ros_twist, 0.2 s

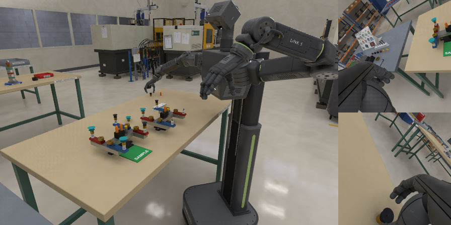R 347 -729 41, 0 2 -100, 98 -17 0, 44, tips 13 11 105, 20 67 105, 5 68 105, -8 34 55, -18 33 50. L 317 470 350, 0 0 -100, -100 0 0, 81, tips 13 10 103, 18 -89 104, 3 -89 105, -11 -90 102, -24 -88 86. Base. Camera 603 1023 521, -22 -91 -36, -97 24 0

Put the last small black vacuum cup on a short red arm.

right_twist: {linear: {x: -0.004, y: -0.002, z: -0.012}, angular: {x: -0.03, y: -0.01, z: 0.00}}
right_gripper: {position: 0.043}
right_thumb: {thumb_x: 0.000, thumb_y: 0.000, thumb_z: 0.000}
right_index: {index_x: 0.000, index_y: -0.008, index_z: 0.004}
right_middle: {middle_x: 0.000, middle_y: 0.000, middle_z: 0.000}
right_ring: {ring_x: 0.000, ring_y: 0.000, ring_z: 0.000}
right_little: {little_x: 0.000, little_y: 0.000, little_z: 0.000}
left_twist: {linear: {x: 0.000, y: 0.000, z: 0.000}, angular: {x: 0.00, y: 0.00, z: 0.00}}
left_gripper: {position: 0.081}
left_thumb: {thumb_x: 0.000, thumb_y: 0.000, thumb_z: 0.000}
left_index: {index_x: 0.000, index_y: 0.000, index_z: 0.000}
left_middle: {middle_x: 0.000, middle_y: 0.000, middle_z: 0.000}
left_ring: {ring_x: 0.000, ring_y: 0.000, ring_z: 0.000}
left_little: {little_x: 0.000, little_y: 0.000, little_z: 0.000}
cmd_vel: {linear: {x: 0.000, y: 0.000}, angular: {z: 0.00}}
